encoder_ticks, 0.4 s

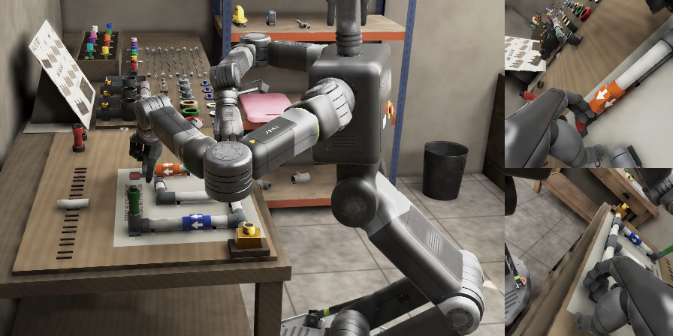R joints 95 17 -92 111 104 -54 -25, 297 95 897, 0 0 -100, -43 90 0, 42, tips 15 18 124, 24 75 125, 6 75 125, -10 40 66, -21 39 60. L joints 70 67 -61 112 90 -61 -28, 472 250 894, 15 7 -99, -43 90 0, 42, tips 15 -18 124, 23 -75 125, 6 -75 125, -10 -40 66, -22 -39 60. Torso joints 228. Base. Camera -215 1700 1571, 26 -89 -38, -96 -29 2
3134,2236,1007,3315,3231,1430,1759,42,15,18,124,24,75,125,6,75,125,-10,40,66,-21,39,60,2841,2812,1359,3317,3076,1355,1733,42,15,-18,124,23,-75,125,6,-75,125,-10,-40,66,-22,-39,60,228,0,0,2048

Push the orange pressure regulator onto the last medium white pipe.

3128,2225,1014,3278,3243,1417,1732,42,15,18,124,24,75,125,6,75,125,-10,40,66,-21,39,60,2829,2832,1360,3360,3063,1369,1761,42,15,-18,124,23,-76,125,6,-75,125,-10,-40,65,-21,-39,59,228,0,0,2048
